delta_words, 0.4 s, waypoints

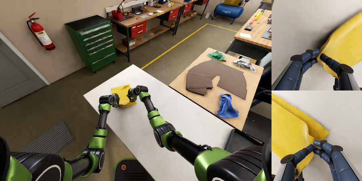R -37 824 533, -10 99 6, 83 12 -55, 0, tips 0 -14 143, 12 0 145, -12 -4 144. L -169 824 483, 4 99 11, 35 -12 93, 0, tips 0 16 143, 12 -1 145, -12 1 145. Base. Head 0 52. Camera 889, 0 79 62, 100 0 0

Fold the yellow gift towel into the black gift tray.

R right 1 up 2 tipaway 0t500524487i500481488m500481488 L up 2 tipaway 0t500473486i500521487m500520488 B500500500 E500500
